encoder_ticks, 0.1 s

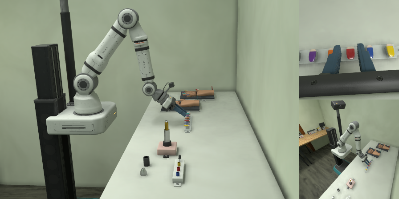R joints -5 32 140 4 -44 -1, 571 31 64, 79 1 -61, 2 -100 0, 28. Torso joints 494. Base. Camera 661 -1678 581, -15 96 -25, 99 14 -4
1995,2415,3636,2096,1546,2040,28,494,0,0,2048

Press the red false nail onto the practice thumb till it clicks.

1995,2418,3634,2096,1545,2040,28,494,0,0,2048
